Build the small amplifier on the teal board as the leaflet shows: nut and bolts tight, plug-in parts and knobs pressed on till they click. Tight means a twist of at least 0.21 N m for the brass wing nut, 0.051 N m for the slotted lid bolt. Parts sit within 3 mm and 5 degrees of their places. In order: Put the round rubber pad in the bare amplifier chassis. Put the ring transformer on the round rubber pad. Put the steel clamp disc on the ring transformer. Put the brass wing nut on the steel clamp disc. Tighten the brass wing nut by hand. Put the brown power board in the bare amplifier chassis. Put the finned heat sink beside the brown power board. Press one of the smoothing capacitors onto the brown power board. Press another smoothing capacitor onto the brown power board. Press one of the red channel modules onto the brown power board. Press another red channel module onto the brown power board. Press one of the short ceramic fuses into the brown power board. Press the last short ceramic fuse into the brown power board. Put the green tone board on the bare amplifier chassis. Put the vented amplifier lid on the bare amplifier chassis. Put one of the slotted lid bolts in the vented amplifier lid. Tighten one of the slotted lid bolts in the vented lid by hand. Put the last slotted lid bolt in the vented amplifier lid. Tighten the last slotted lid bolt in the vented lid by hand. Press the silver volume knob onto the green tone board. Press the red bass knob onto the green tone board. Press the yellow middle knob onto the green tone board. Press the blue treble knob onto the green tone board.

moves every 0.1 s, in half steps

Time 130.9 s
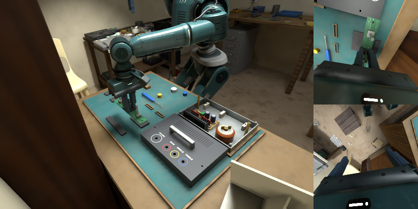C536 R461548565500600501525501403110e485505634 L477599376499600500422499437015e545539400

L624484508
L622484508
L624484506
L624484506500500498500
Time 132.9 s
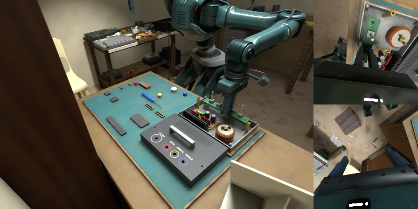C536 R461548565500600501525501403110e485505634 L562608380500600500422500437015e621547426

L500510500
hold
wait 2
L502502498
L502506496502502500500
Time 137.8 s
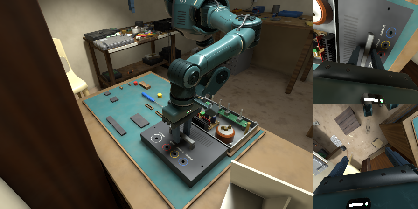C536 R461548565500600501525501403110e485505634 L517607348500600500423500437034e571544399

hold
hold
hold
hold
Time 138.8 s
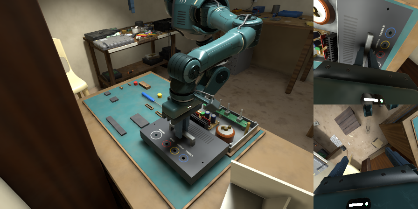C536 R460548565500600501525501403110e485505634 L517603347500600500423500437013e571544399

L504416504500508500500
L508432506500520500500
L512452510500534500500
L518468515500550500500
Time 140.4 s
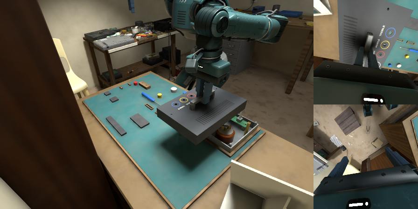C536 R461548565500600501525501403110e485505634 L534582361500600500442500581013e593543405

L525496521498568498500
L525494521500568498500e526508515
L525494521500568500500e524510513
L525494519500568500500e526510515
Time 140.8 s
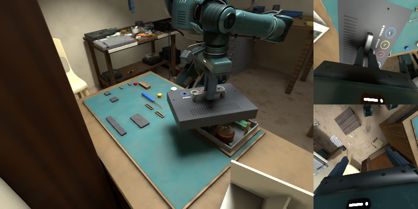C536 R461548565500600501525501403110e485505634 L539581365500600500482500598013e599545408

L525496521500570500500e528496515
L525496521500570498500e530484515
Re500500500 L525496521500568498500e529476519
L523500519500568500500e529480521
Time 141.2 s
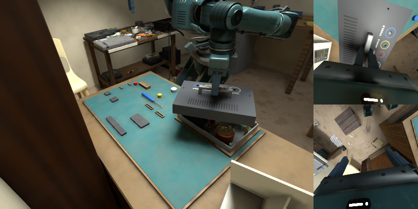C536 R461548565500600501525501403110e485505634 L545581369500600500538500592013e605542411

L523506519500566500500e529494521
L521512517500558500500e525502519
L516520512500544500500e520504515
L510536508500528500500e514504510
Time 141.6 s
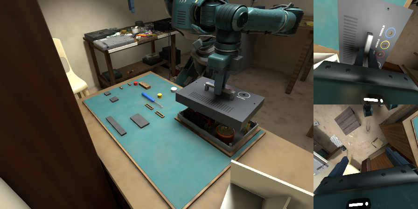C536 R461548565500600501525501403110e485505634 L549583372500600500570500571013e610542415

L506548504500516500500
L504552502
L502548502500502500500
L500528500
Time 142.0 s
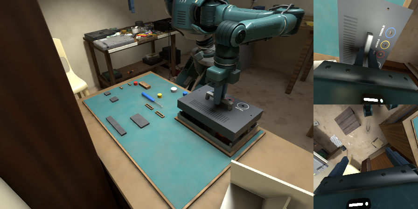C536 R461548565500600501525501403110e485505634 L550594373500600500578500563013e612542416

L500508500
hold
hold
hold
L500502500500500498500
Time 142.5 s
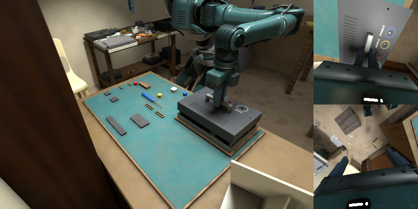C536 R461548565500600501525501403110e485505634 L550595373500600500578500563013e612542416

L500508500502502498500
L500512500
L500514500500500500500
L500516502
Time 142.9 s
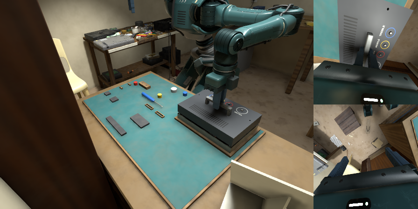C536 R461548565500600501525501403110e485505634 L550598373501600501578499563013e611542416

L498516502
L500508500
hold
L500502500
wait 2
L500504500500500500510
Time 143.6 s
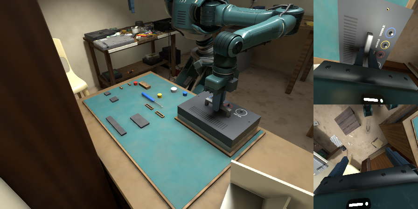C536 R461548565500600501525501403110e485505634 L550600373501600501578499563013e611542416

L500504500500500500508
L500502500
hold
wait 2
L500474500e500506500
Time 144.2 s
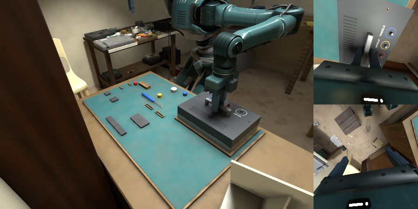C536 R461548565500600501525501403110e485505634 L550600374501600501578499563021e611542416

L498448502500498500500
L485438518500488500500
L467448537500474500497
L444474560500458500500
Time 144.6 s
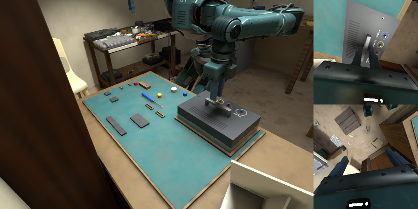C536 R461548565500600501525501403110e485505634 L548590376501600500574499567021e611541415

L428504578502444500500e475504479
L417518587502436500500e465508473
L417520589500436500500
L417520589500436502500
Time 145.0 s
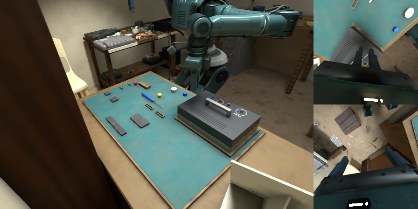C536 R461548565500600501525501403110e485505634 L531591395501600500536499593018e603542410

L419520588500436502500
L419522588502434502500
L417520587502434502500
L419520588502434500500
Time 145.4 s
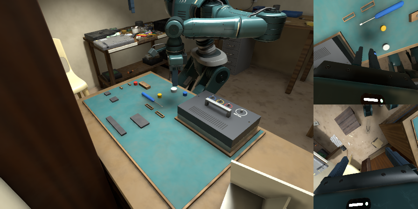C536 R461548565500600501525501403110e485505634 L514595413500600500490500600018e588542403

L419520588502436500500
L419520588502436502500
L419520588500436502500
L421520586500436500500e378510496
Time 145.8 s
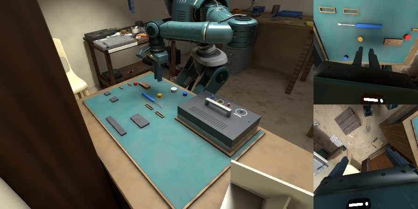C536 R461548565500600501525501403110e485505634 L497600432500600500447500585018e564545398

L425520580502440500500e386504506
L442524562500454502500e412506511
L461532543500468500500e438514512
L479540521502482500500
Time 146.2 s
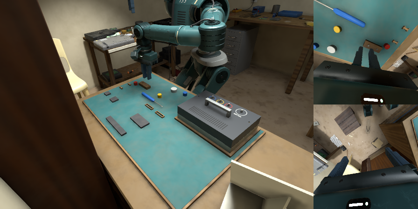C536 R460548565500600501525501403110e485505634 L484605446501600499421501562018e544546401

L492542508
L500528502500498502500
hold
L500500500
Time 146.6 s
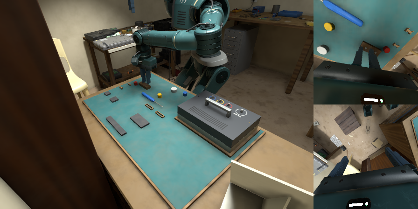C536 R461548565500600501525501403110e485505634 L483611447500600500419500559018e542549401

hold
hold
L500508498500500500495
L498518498
L500522498
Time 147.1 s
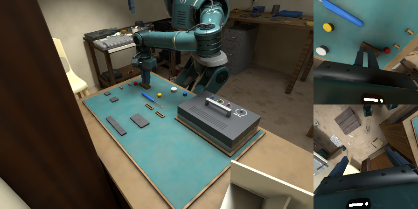C536 R461548565500600501525501403110e485505634 L483612447500600500419500559013e542549401

L500518500
L500512500
hold
hold
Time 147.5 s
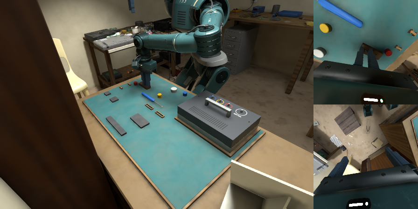C536 R461548565500600501525501403110e485505634 L483615447500600500419500559013e542550401

L500504500500500500487
hold
hold
hold
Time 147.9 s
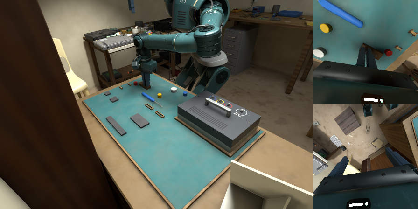C536 R461548565500600501525501403110e485505634 L483615446500600500419500559006e542550401

hold
hold
L500474500
L502446498500496500500
L521434483500480500500
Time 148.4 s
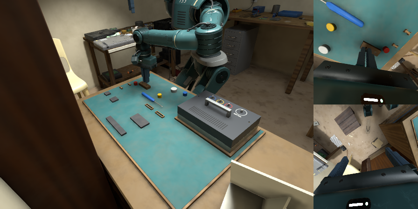C536 R460548565500600501525501403110e485505634 L484608446500600500418500557006e543548401

L541444465500460500500
L558462450502444500500
L566478442502434498500
L572484438500430498500
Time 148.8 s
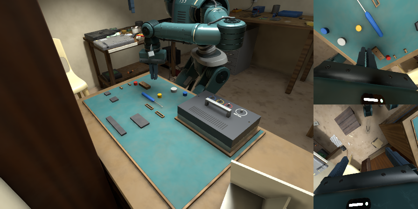C536 R461548565500600501525501403110e485505634 L496601435500600500402500518006e559545398

L572486438500428500500
L570486440500430500500
L570486438500430498500
L570486438500430498500
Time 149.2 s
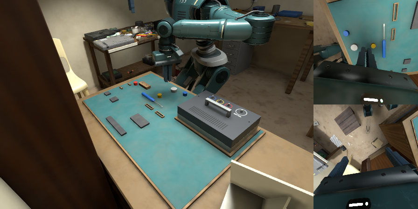C536 R461548565500600501525501403110e485505634 L511597422500600500406500467006e581543401

L572486438500430500500
L572486438500430500500e585496535
L570484440500430498500
L568486440500430498500
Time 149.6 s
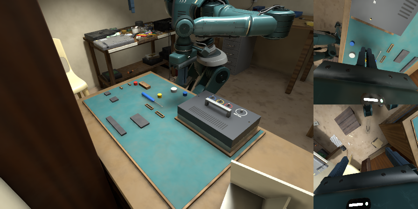C536 R461548565500600501525501403110e485505634 L526594409500600500435500424006e599541408

L570488440500432500500
L564496446500444500500
L553508454500456500500e537502529
L531528471500474500500e519502517
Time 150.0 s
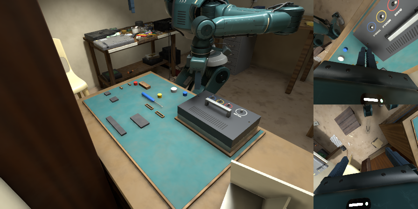C536 R461548565500600501525501403110e485505634 L537594399500600500465500406006e610540415

L512540486e508504506
L504532498
L500512500498500500500
L500502500500494500500
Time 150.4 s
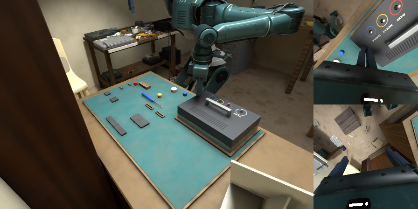C536 R461548565500600501525501403110e485505634 L539600398500600500470500405006e612541416

L498498500500490500500
hold
hold
hold
L502504500
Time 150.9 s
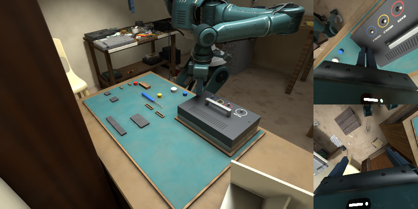C536 R461548565500600501525501403110e485505634 L539599398500600500474500403006e611541416

L502508500
L502510500
L500510500
L500508500
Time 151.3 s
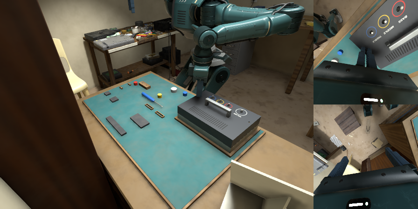C536 R461548565500600501525501403110e485505634 L539601398500600499474499403006e612541416

hold
hold
L500502502500544500500
L500502502500588500500e498500500
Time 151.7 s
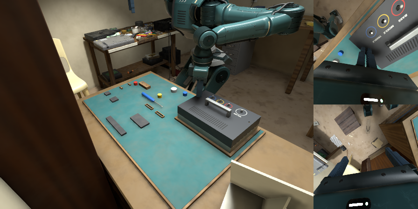C536 R461548565500600501525501403110e485505634 L539601398500600500464499407006e612540416

L500502502500610498500
L500502502500612498500e498506498
L500502502500612498500
L500502502500610500500
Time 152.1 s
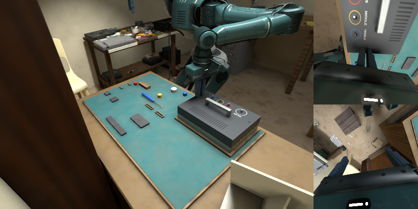C536 R461548565500600501525501403110e485505634 L539601397500600500408500461006e611541416

L500502502500610500500e498498500
L500502502500614500500
L500502502500612498500e498502498
L500502502500612500500
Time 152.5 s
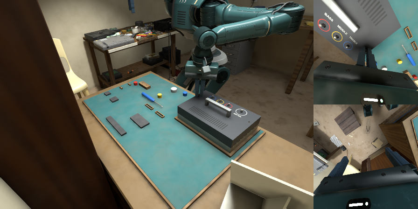C536 R461548565500600501525501403110e485505634 L539601397500600500404500529006e611540416

L500502502500612500500e500504500
L500502502500612500500
L502502502500612498500
L502502502500610500500e498502500
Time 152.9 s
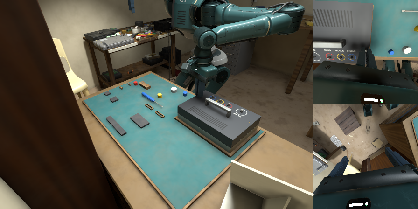C536 R461548565500600501525501403110e485505634 L539602398500600500454500589006e611540416

L502502502500612500500
L502502502500610500500
L502500500498612498500e500498500
L502500500498612498500
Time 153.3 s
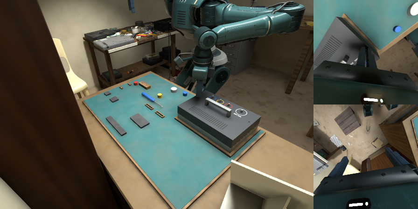C536 R460548565500600501525501403110e485505634 L539602398500600500532500595006e611540416

L500500500500612498500e500506498
L500500500500610498500
L500500500498610500500
L500500500498610500500e504502502
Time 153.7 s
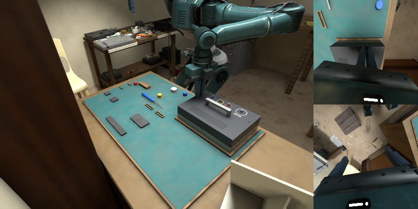C536 R461548565500600501525501403110e485505634 L539602398500600500594500533006e611540416

L500500500500612500500
L500500500500610498500
L500500500498610498500e502498500
L500500500498610500500
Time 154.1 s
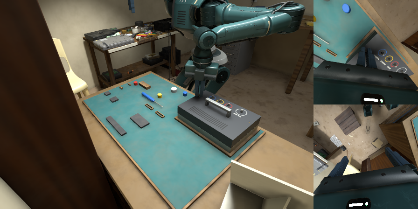C536 R461548565500600501525501403110e485505634 L539602398500600500593500464006e611540416

L500500500500610500500e500504500
L500500500500604500500
L500500500500566500500
hold
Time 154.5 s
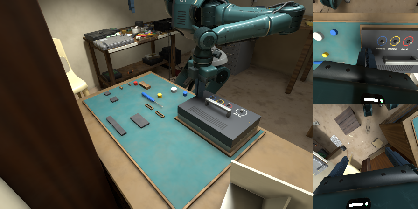C536 R461548565500600501525501403110e485505634 L539602398500600500541500409006e611540416

hold
hold
L500502500498502500510
L498504500500494500505
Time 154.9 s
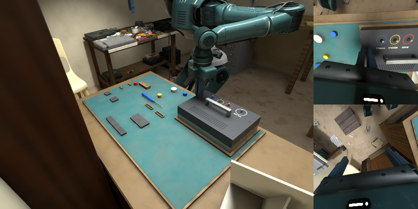C536 R461548565500600501525501403110e485505634 L539602398500600500540500408012e611540416

L498504500500454500500
L500502500500412500500e502506500
L500500500500390500500
L500500500502386500500
